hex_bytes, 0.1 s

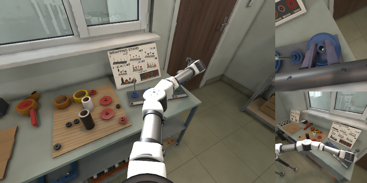R 306 526 729, -12 77 63, 98 -1 21, 21. Base. Camera 656, 0 67 74, 100 0 0

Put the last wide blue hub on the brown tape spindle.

7AE7F885D80F7F880CD99800800800
